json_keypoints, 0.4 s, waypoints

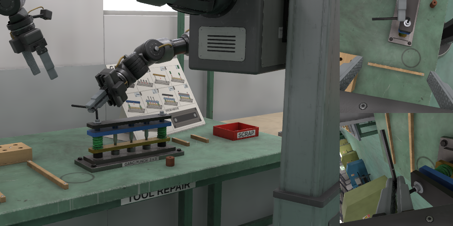R 522 93 1033, 6 86 -50, -6 -50 -87, 5. L 562 232 1144, -13 -39 -91, -95 32 0, 110. Base. Camera -500 1135 1293, 57 -80 -19, -81 -58 1
{"right": {"points": [514.9, -10.6, 1093.1, 522.6, 99.4, 1044.1, 521.2, 86.8, 1022.1]}, "left": {"points": [577.4, 278.4, 1253.4, 500.2, 252.8, 1143.8, 623.4, 211.5, 1143.7]}, "base": [0.0, 0.0, 0.000]}

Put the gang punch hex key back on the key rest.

{"right": {"points": [515.0, -10.5, 1099.5, 522.7, 98.3, 1048.5, 521.6, 88.2, 1030.8]}, "left": {"points": [577.6, 278.3, 1253.3, 500.3, 252.7, 1143.7, 623.6, 211.5, 1143.5]}}
